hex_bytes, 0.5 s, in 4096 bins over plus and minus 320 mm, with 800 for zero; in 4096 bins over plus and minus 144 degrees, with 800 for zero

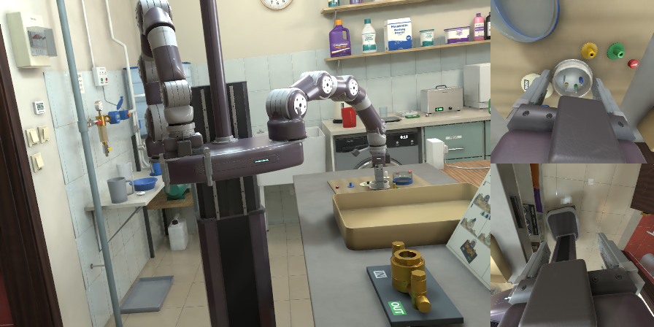R -172 261 1118, 0 100 0, -98 0 -21, 94. L 490 499 1800, 1 100 0, -22 0 -98, 84. Base. Camera 1394, -2 20 98, 99 11 0

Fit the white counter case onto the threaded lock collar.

8008008008008008000007FF8047AA8008008005D1800800800
